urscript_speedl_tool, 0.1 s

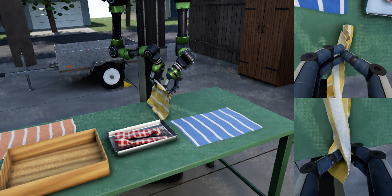R 38 509 1470, -18 98 -7, -91 -19 -38, 0, tips 0 -5 142, 12 7 145, -12 7 145. L 118 500 1279, -20 98 0, -91 -19 -38, 0, tips 0 6 143, 12 -6 145, -12 -6 145. Base. Camera 673, -2 39 92, 100 5 0

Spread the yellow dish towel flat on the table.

speedl(in_tool([-0.002, -0.118, 0.061, -0.29, 0.18, 0.01]), a=5) # right
rq_move(255) # right
set_thumb([0.000, 0.000, 0.000]) # right
set_index([0.000, 0.000, 0.000]) # right
set_middle([0.000, 0.000, 0.000]) # right
speedl(in_tool([0.008, -0.127, 0.056, -0.27, -0.09, 0.05]), a=5) # left
rq_move(255) # left
set_thumb([0.000, 0.000, 0.000]) # left
set_index([0.000, 0.000, 0.000]) # left
set_middle([0.000, 0.000, 0.000]) # left
set_base([0.000, 0.000, 0.00])
